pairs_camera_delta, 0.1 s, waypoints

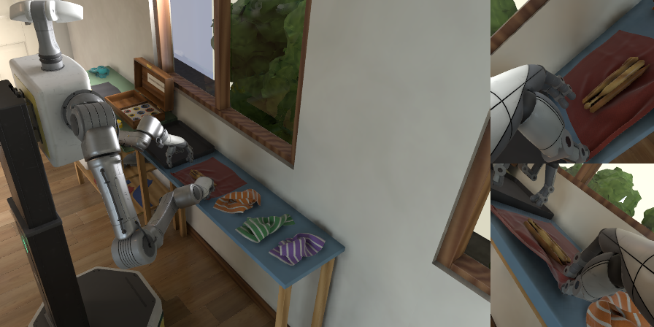R -162 131 1789, 11 53 84, 31 -82 48, 0, tips 17 44 135, 26 54 136, 7 52 136, -11 47 60. L -283 -6 1907, 0 82 57, -85 31 -43, 71, tips 12 -8 134, 25 -100 136, 7 -92 135, -11 -44 71. Base. Camera 1137, 3 -83 -56

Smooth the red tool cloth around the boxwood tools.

R: position x=+0 y=+0 z=+0 rotation rx=+0.0 ry=+0.3 rz=+0.5 thumb thumb_x=+2 thumb_y=+14 thumb_z=-5 index index_x=-2 index_y=-7 index_z=-3 middle middle_x=+0 middle_y=-6 middle_z=-4 ring ring_x=+0 ring_y=+0 ring_z=+0 | L: position x=-6 y=+3 z=+0 rotation rx=+0.4 ry=-0.3 rz=-0.1 grip=-24 thumb thumb_x=+3 thumb_y=-13 thumb_z=+0 index index_x=+0 index_y=+13 index_z=+0 middle middle_x=+0 middle_y=+14 middle_z=+0 ring ring_x=+0 ring_y=+0 ring_z=+0 | base forward=+0 left=+0 turn_left=+0.0
